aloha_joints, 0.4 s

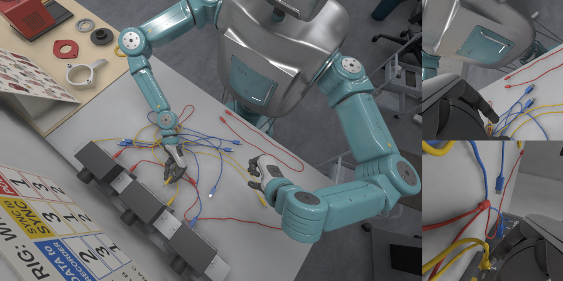R joints 90 30 -106 96 1 -23 15, 629 -16 49, 84 7 -53, -7 100 0, 0, tips 15 37 124, 16 59 124, 7 45 62. L joints 105 49 -73 88 131 -99 -101, 486 208 253, 18 -25 -95, 81 58 0, 12, tips 15 -28 124, 15 -66 126, 6 -43 74. Torso joints 194. Base. Camera 659 174 809, -31 -20 -93, -62 78 4
[1.834, 0.855, -1.272, 1.537, 2.289, -1.736, -1.762, 0.12, 0.015, -0.028, 0.124, 0.015, -0.066, 0.126, 0.006, -0.043, 0.074, 1.576, 0.522, -1.849, 1.679, 0.018, -0.402, 0.262, 0.00, 0.015, 0.037, 0.124, 0.016, 0.059, 0.124, 0.007, 0.045, 0.062, 0.194, 0.000, 0.000, 0.000]

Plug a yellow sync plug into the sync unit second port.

[1.833, 0.856, -1.272, 1.537, 2.289, -1.735, -1.763, 0.12, 0.016, -0.027, 0.124, 0.015, -0.066, 0.125, 0.007, -0.044, 0.074, 1.551, 0.430, -1.838, 1.500, 0.026, -0.323, 0.260, 0.00, 0.019, 0.064, 0.111, 0.021, 0.032, 0.111, 0.007, 0.045, 0.062, 0.194, 0.000, 0.000, 0.000]
